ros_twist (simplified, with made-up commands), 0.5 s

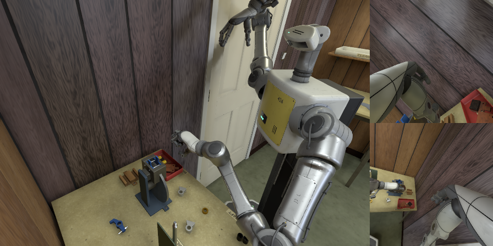R 256 -221 653, 0 0 -100, 100 0 0, 104, tips 9 -10 133, 25 112 135, 7 113 135, -11 113 131. L 536 -12 242, 53 -39 -75, -44 63 -64, 35, tips 14 -16 126, 16 -86 127, 7 -47 80, -11 -44 71. Base. Camera 589 696 817, -10 -84 -53, -99 10 3

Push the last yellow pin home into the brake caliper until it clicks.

finished: true
